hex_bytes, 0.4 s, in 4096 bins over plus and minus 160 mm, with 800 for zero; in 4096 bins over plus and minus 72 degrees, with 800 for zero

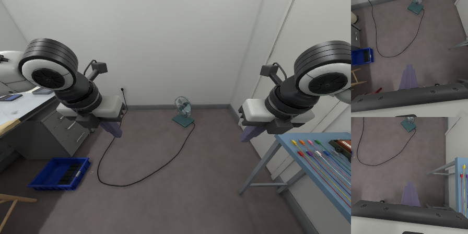R 225 302 280, 1 94 34, 100 0 -5, 0. L -194 301 299, 1 94 34, 100 0 -4, 0. Base. Head 2 38. Camera 532, 0 61 79, 100 0 0

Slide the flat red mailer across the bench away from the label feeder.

800800800800800800FFD800800800800800800FFC2A18017F8800800
